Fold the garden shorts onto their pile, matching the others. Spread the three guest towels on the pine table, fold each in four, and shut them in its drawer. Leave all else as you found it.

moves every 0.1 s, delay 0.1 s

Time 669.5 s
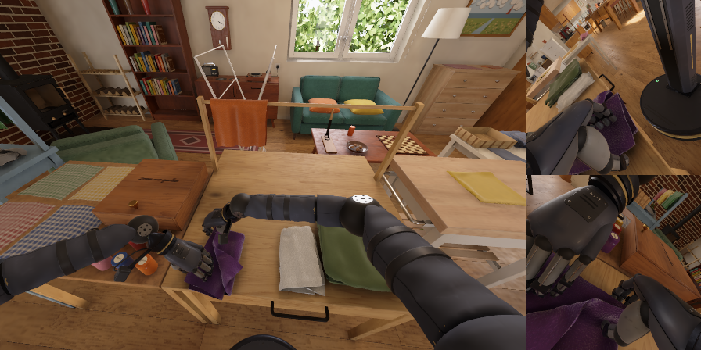C542 R459649335498600501404498527036t515522624i520571625m504573625r487569622l473571609e558583309 L446650302503600499404503527060t515491625i521416626m504416625r487415622l473413609e371578259 E500541

R490498503m500498500r500498500l500498500 L490498503
R490499503i500499500r500498500l500498500 L490499503
R489500503r500498500l500498500 L490500503
R489502503t500497500i501505500m500504500r500509500l500509500 L489501503
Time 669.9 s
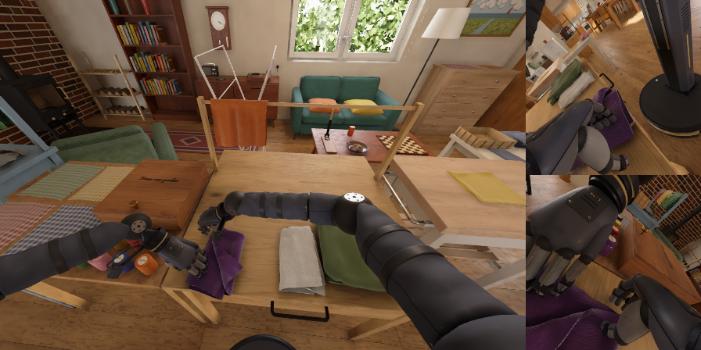C542 R454649336498600501404498527035t515522624i520571625m504571625r488566622l473569609e553583309 L442650304503600499404503527060t515491625i521416626m504416625r487415622l473413609e370577258 E500541

R489502502t500488500i501513500m500513500r500516500l500518500 L489502502
R491501502i500513500r500514500e491507496 L490501502
R494498502r500510500e494508496 L493498502
R497495501r500505500e498504498 L496494501
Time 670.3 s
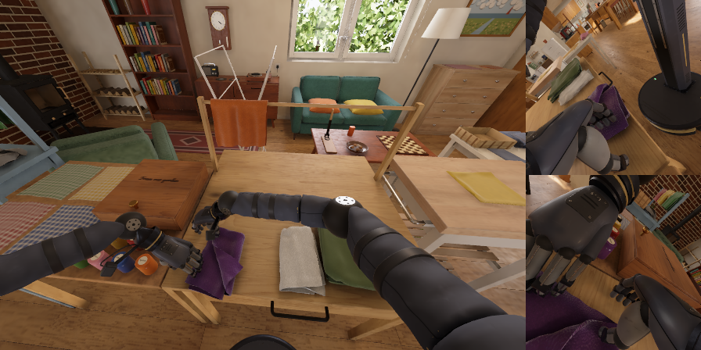C542 R450650337498600501404498527056t515512624i521583625m504583625r487581622l473586610e549584308 L438650305503600499404503526060t515491625i521416626m504416625r487415622l473413609e369576257 E500541

R499486501 L498487501
R499480500 L499480500
R499479500 L499480500
R500484500 L500485500
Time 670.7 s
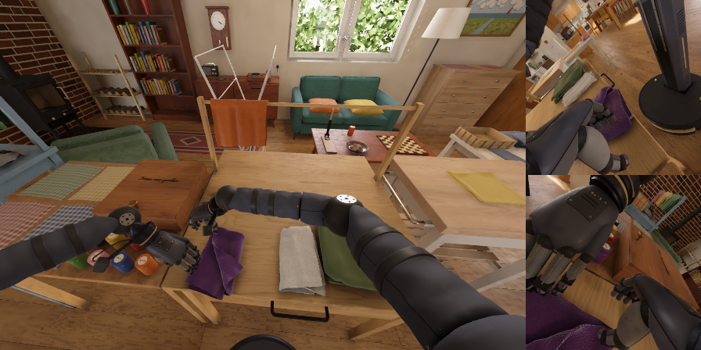C542 R449642338498600501404497527060t515510624i521584625m504584625r487585622l473586610e549583309 L437643305502600500404502527060t515491625i521416626m504416625r487415622l473413609e368573255 E500541

R500491500 L500492500
L500497500
hold
hold
R508497503500503501500t500505500i500495500m500496500r500496500l500497500 L509498501500498501500
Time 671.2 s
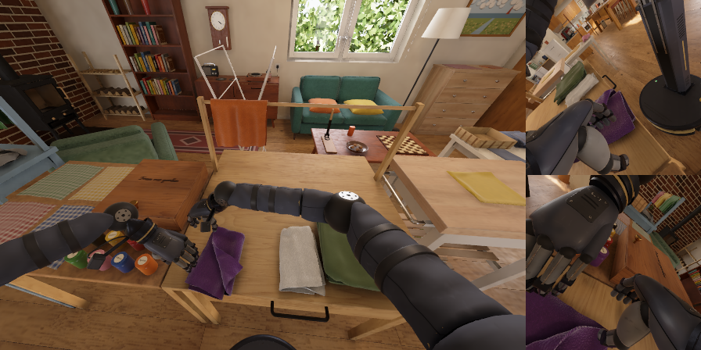C542 R449640338498600501404498527060t515509624i521584625m504584625r487585622l473586610e550581309 L437641305502600499404503526060t515491625i521416626m504416625r487415622l473413609e368572255 E500541

R517494506501506502500t500506500m500495500r500495500l500491500 L519496501500494503500
R526490509501509504500t500506500i500495500m500495500r500495500 L529494502501491506500
R533488511501512504500t500505500i500495500m500495500r500495500l499497500 L536492503501488508500e507505518
R537488512502513504500i500495500m500495500r500495500l499498500 L538493503501487508500
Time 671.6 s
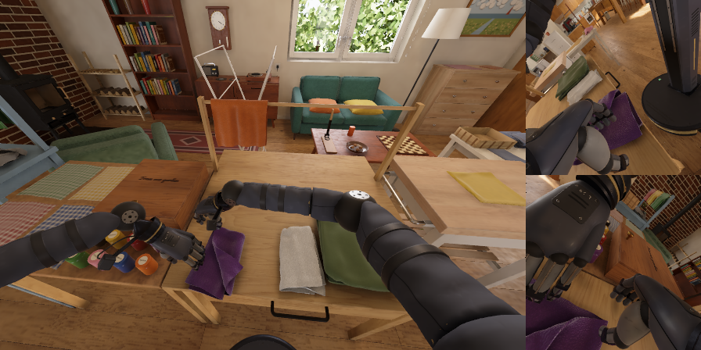C542 R456637340495600502406494535050t515515624i521579625m504580625r487580622l473579610e558581310 L444639305498600500402498519060t515491625i521416626m504416625r487415622l473413609e369574258 E500541

R536488511502513504500t499503500m500496500r500496500 L536495502501487507500
R536490510502513505500t500508499i500496500e538500494 L534497502500487507500
R537490510503513505500t500502500i500499500m500499500 L533498502500487508500
R540491510504513504500t500507499i500496500m500497499 L533500501499488509500
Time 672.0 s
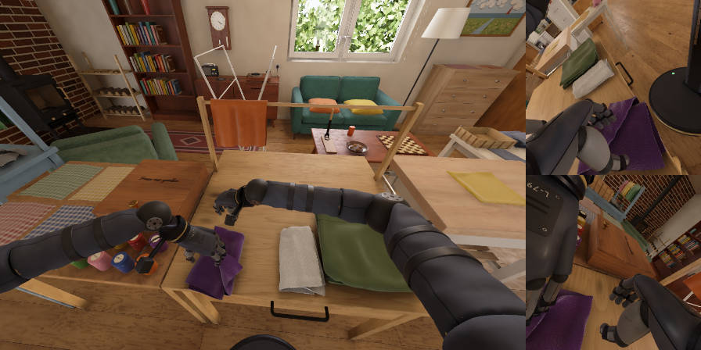C542 R474632346488599508417485554038t515521624i521574625m504575625r488575622l472577610e579581306 L461637307484599499401484497060t515491625i521416626m504416625r487415622l473413609e378580272 E500541

R541492509505514505500t500497500i500501500m500499500 L534501501498489509500
R542492508505514505500 L533502502498489509500
R541492508505513505500 L531503501499488509500
R537493507505513505500m500501500 L527504500499489509500
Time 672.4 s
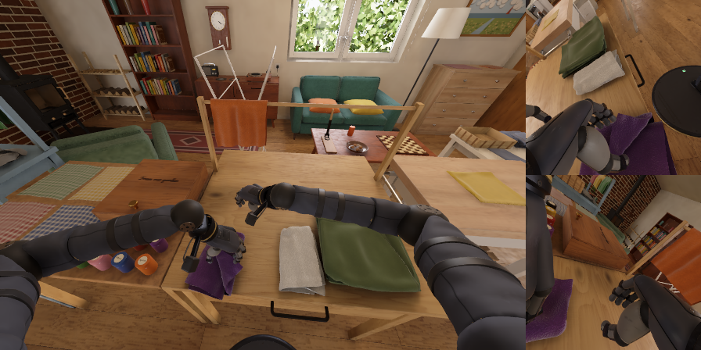C542 R492627350483597519432475569039t515520624i521574625m504574625r488575622l472577610e595586298 L475638307471595493406470481060t515491625i521416626m504416625r487415622l473413609e392587286 E500541

R533495506505513505500 L522505501498489508500
R529496506505511504500 L516506501498491507500
R524496505504509503500e515504486 L511508500499493505500
R519497504503508502500e512502489 L507511500499495504500
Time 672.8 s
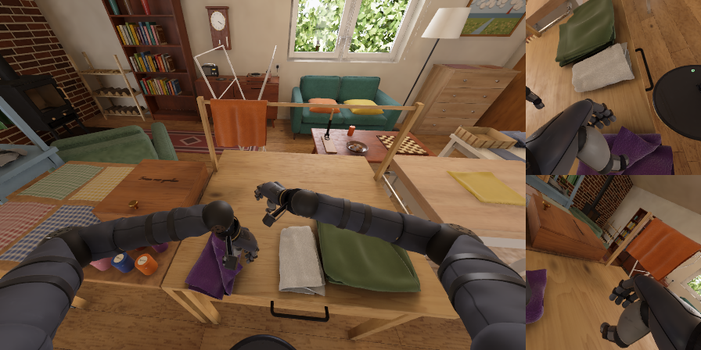C542 R506625353481594529448465578040t515519624i521574625m504575625r488575622l472577610e604589290 L483640307462591486415459468060t515491625i521416626m504416625r487415622l473413609e403590294 E500541

R516498504503508502500e509504490 L505513500499496503500
R513498503503507502500 L503513500499497502500
R510498502503505501500 L502512500499498501500
R507498502502504501500 L499511500
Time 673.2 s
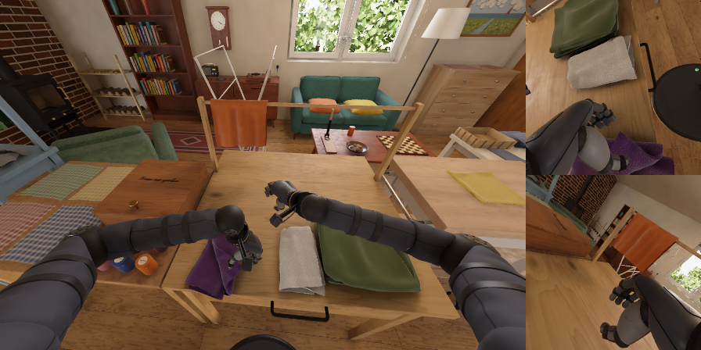C542 R513624355481592536458460581040t515519624i521574625m504575625r488575622l472577610e607591286 L485646307459589482418455464060t515491625i521416626m504416625r487415622l473413609e407593294 E500541

R505499502501504500500 L498511499
R502500501501503500500 L497509498
R500499500 L497506499
R500500500500501500500
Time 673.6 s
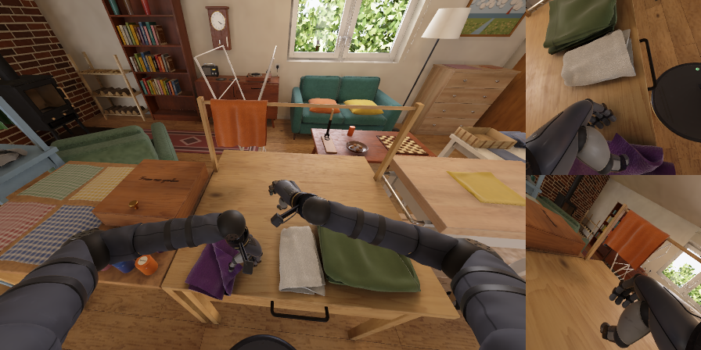C542 R515624355482591538462458582040t515519624i521574625m504575625r488575622l472577610e607593285 L485650306459589481419455463060t515491625i521416626m504416625r487415622l473413609e406595293 E500541

hold
R500500500
hold
hold
L495500498500503500500
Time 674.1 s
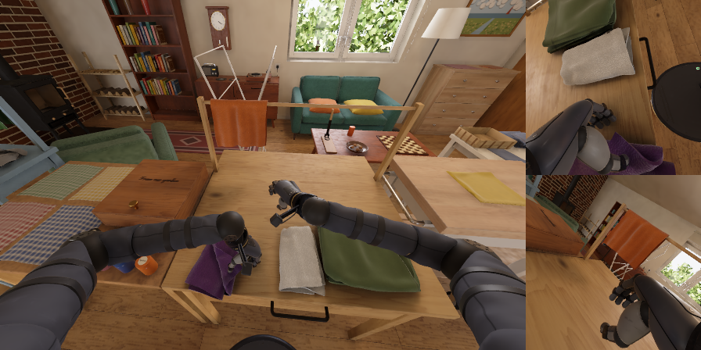C542 R515624356483591538463458583040t515519624i521574625m504575625r488575622l472577610e607593285 L484650307459589481419455463060t515491625i521416626m504416625r487415622l473413609e406595293 E500541

L491500497500505500500
L489500497500506500500
L490500497500506500500
L492500497500506500500e492494499
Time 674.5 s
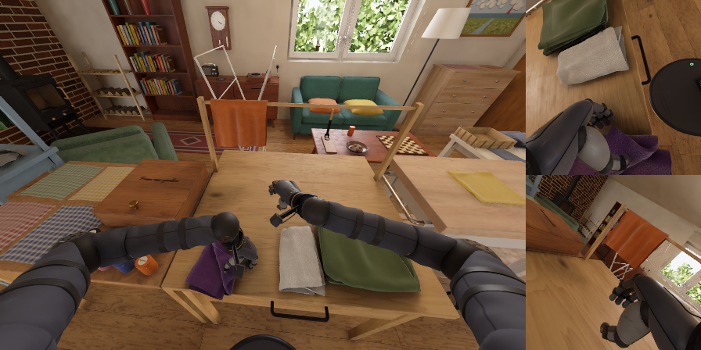C542 R515624356483591538463458583040t515519624i521574625m504575625r488575622l472577610e607593285 L480650305458589485416455470060t515491625i521416626m504416625r487415622l473413609e402593291 E500541

L493500497500506500500
L495499498500506500500
L496498498500504500500
L497497499500502500500
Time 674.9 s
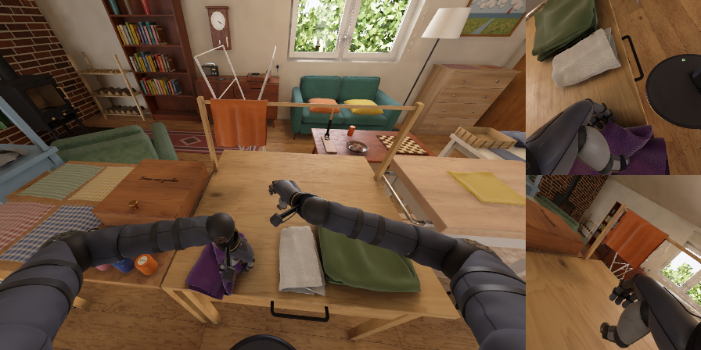C542 R515623355483591538463458583040t515519624i521574625m504575625r488575622l472577610e607593285 L478650305456589488414455477060t515491625i521416626m504416625r487415622l473413609e400591291 E500541

L497495499
L498493499
L498492499
L498492499
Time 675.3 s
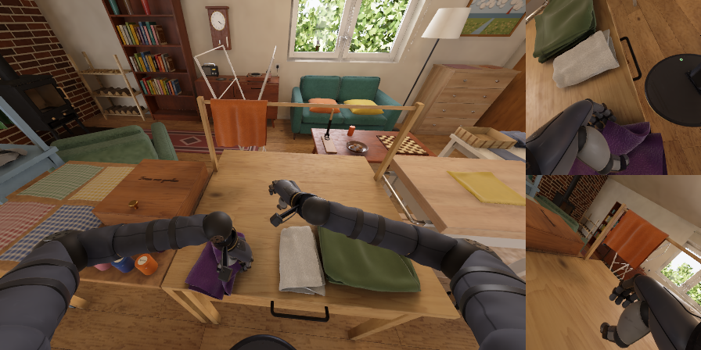C542 R515623356483591538463458583040t515519624i521574625m504575625r488575622l472577610e607593285 L477647304456589489413455478060t515491625i521416626m504416625r487415622l473413609e398590291 E500541

L497494499
L496495498
L496495498
L496495498
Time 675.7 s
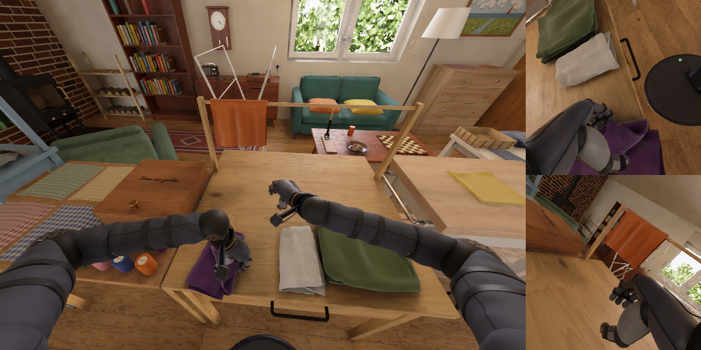C542 R515623356483591538463458583040t515519624i521574625m504575625r488575622l472577610e607593285 L475644304456589489414455478060t515491625i521416626m504416625r487415622l473413609e397588290 E500541

L496496498
L495497498
L495497497
L494497497
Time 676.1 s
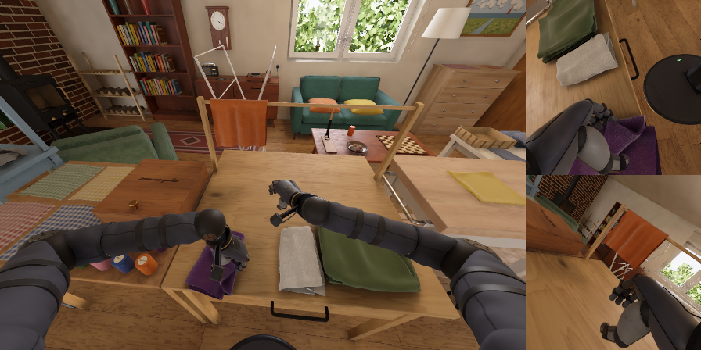C542 R515623356483591538463458583040t515519624i521574625m504575625r488575622l472577610e607593285 L473643303456589489414455478060t515491625i521416626m504416625r487415622l473413609e395587289 E500541

L494498498
hold
L499500499
hold
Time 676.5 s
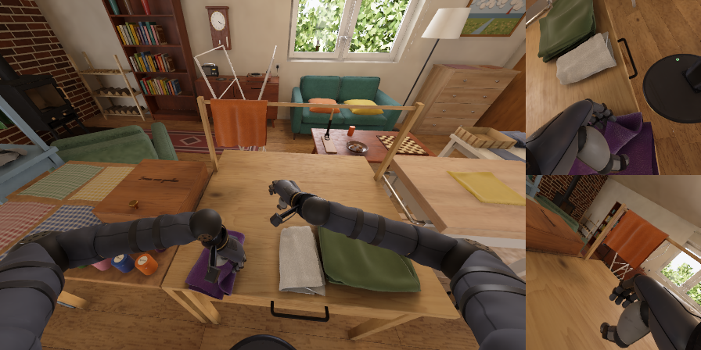C542 R515623355483591538463458583040t515519624i521574625m504575625r488575622l472577610e607593285 L471642302456589489414455478060t515491625i521416626m504416625r487415622l473413609e393587288 E500541

hold
L497499499
L495498498
L492498498501499499500
L489498497501498498500
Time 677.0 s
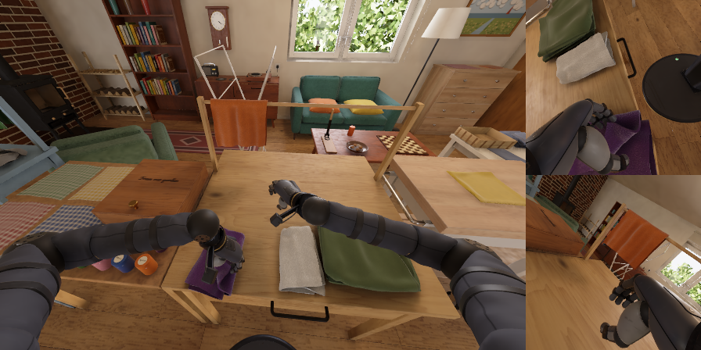C542 R515623355483591538463458583040t515519624i521574625m504575625r488575622l472577610e607593285 L469642301457590489413456477060t515491625i521416626m504416625r487415622l473413609e391586286 E500541

L488497496
L488497495500499498500
L489499496501499498500
L489499496501499498500
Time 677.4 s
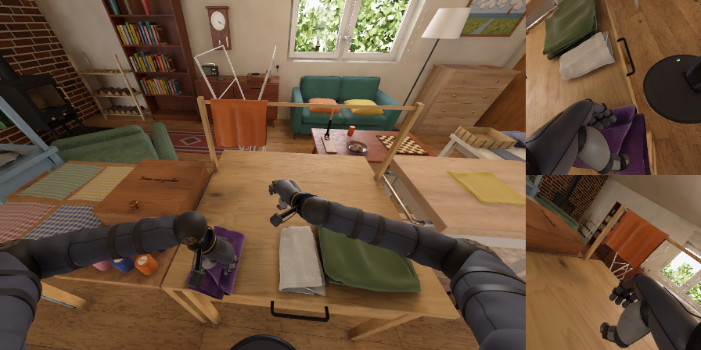C542 R515623356483591538463458583040t515519624i521574625m504575625r488575622l472577610e607593285 L464641300460591489413458475060t515491625i521416626m504416625r487415622l473413609e385584281 E500541

L488499496500499497500
L488500495501499497500
L488501494501499497500
L488501495501498497500
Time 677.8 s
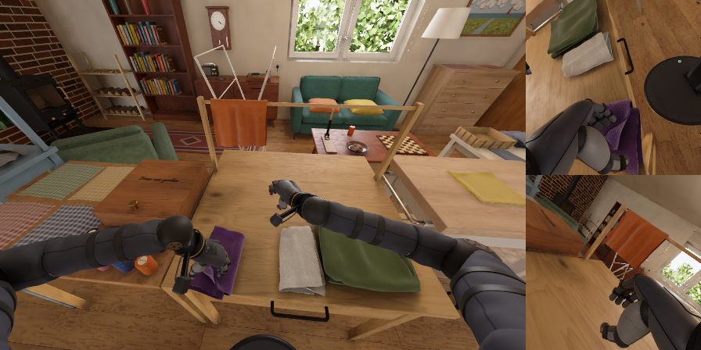C542 R515623356483591538463458583040t515519624i521574625m504575625r488575622l472577610e607593285 L459641298464593489411463473060t515491625i521416626m504416625r487415622l473413609e379581274 E500541

L489502495501498497500
L489502495501499497500
L489502495501499496500
L489502495501499496500
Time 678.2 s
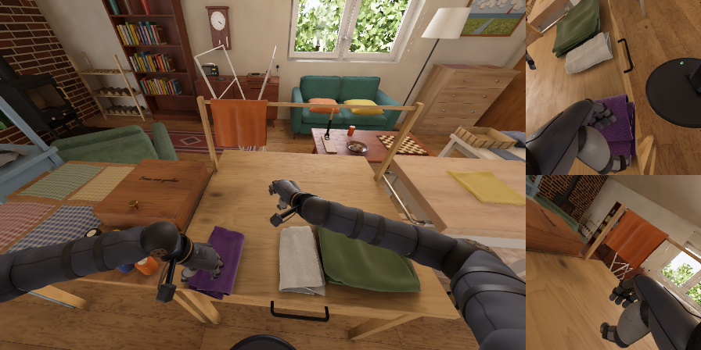C542 R515623356483591538463458583040t515519624i521574625m504575625r488575622l472577610e607593285 L455642296469594490410467471060t515491625i521416626m504416625r487415622l473413609e375579268 E500541

L489503495501500497500
L490503496501500497500
L491504496501500497500
L491504496501500497500
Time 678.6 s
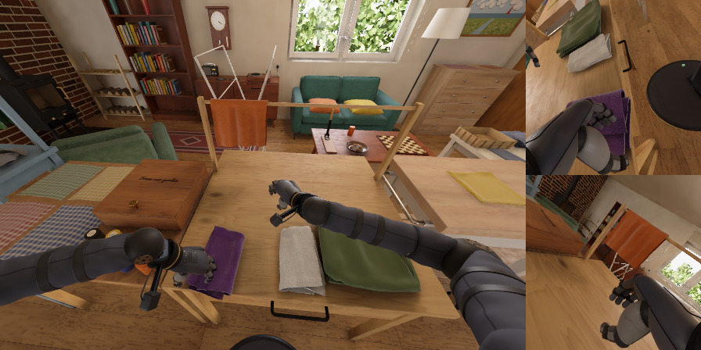C542 R515623356483591538463458583040t515519624i521574625m504575625r488575622l472577610e607593285 L450643294474596492409473470060t515491625i521416626m504416625r487415622l473413609e370574259 E500541

L490505496501500497500
L490505496501500497500
L490505496501500497500
L490504496501500497500
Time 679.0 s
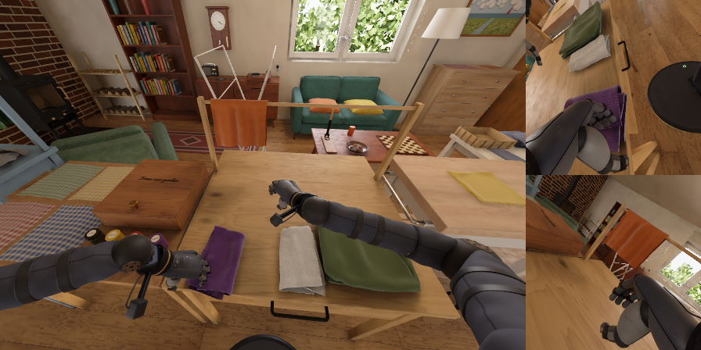C542 R515623356483591538463458583040t515519624i521574625m504575625r488575622l472577610e607593285 L446646292479597493407478470060t515491625i521416626m504416625r487415622l473413609e367571253 E500541

L490504496501500497500
L489504496
L488504496500501498500
L487504496501502497500
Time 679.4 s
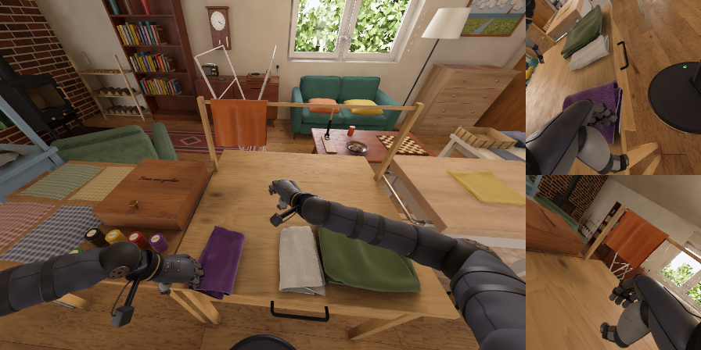C542 R515623356483591538463458583040t515519624i521574625m504575625r488575622l472577610e607593285 L441647290482598494407481470060t515491625i521416626m504416625r487415622l473413609e365567247 E500541

L488503496501502497500
L489503497501501497500
L493502498501502497500
L496499500501504497500
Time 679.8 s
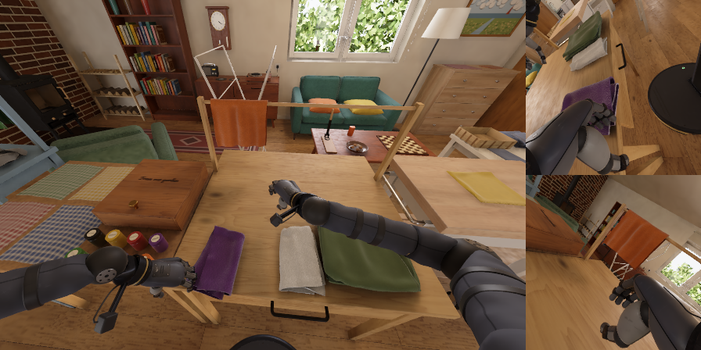C542 R515623356483591538463458583040t515519624i521574625m504575625r488575622l472577610e607593285 L437649289487599496405486472060t515491625i521416626m504416625r487415622l473413609e364563243 E500541

L498495503501505496500
L500491507501507494500
L501487510501508494500
L501484511501508494500
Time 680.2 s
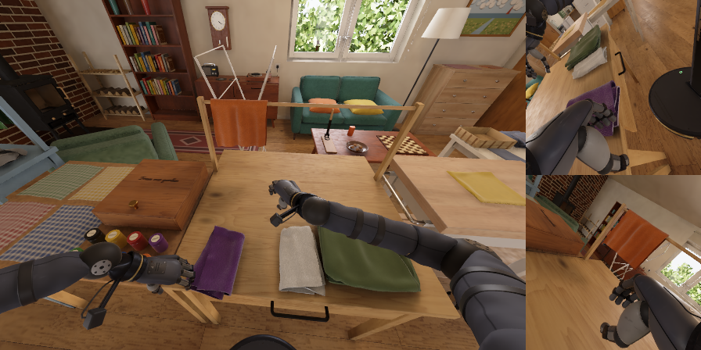C542 R515623356483591538463458583040t515519624i521574625m504575625r488575622l472577610e607593285 L437645292494600499402494482060t515491625i521416626m504416625r487415622l473413609e363561242 E500541

L501485510501506495500
L501488508501504497500
L500493505500502498500
L500498502500501499500
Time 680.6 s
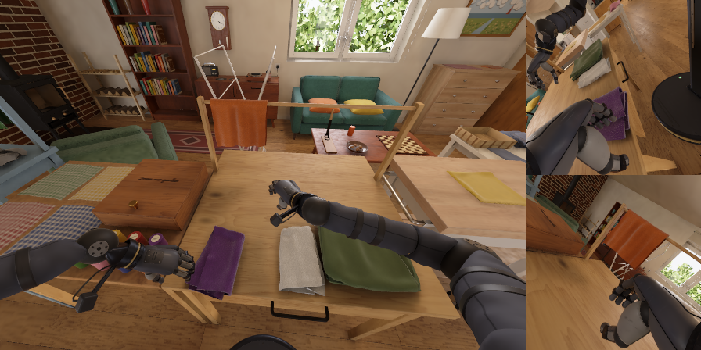C542 R515623356483591538463458583040t515519624i521574625m504575625r488575622l472577610e607593285 L437640296500600500401500489060t515491625i521416626m504416625r487415622l473413609e363561243 E500541

hold
hold
R498501498499497499500t500503500i500497500m500496500r500496500l500497500 L505499501500501501500t500497500i500503500m500504500r500504500l500505500
R495502495499494499500t500504500i500496500m500495500r500495500l500496500 L510498502500503501500t500496500i500504500m500505500r500505500l500506500
